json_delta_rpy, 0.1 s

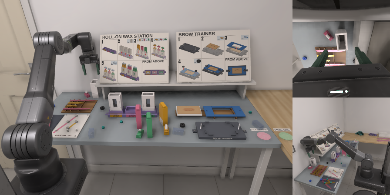R 778 9 1028, -1 0 -100, 7 -100 0, 78. Base. Camera -443 -462 1504, 87 8 -48, 7 -100 -5

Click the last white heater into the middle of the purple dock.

{"arm": {"position": {"x": 0.8, "y": 0.0, "z": -0.2}}}
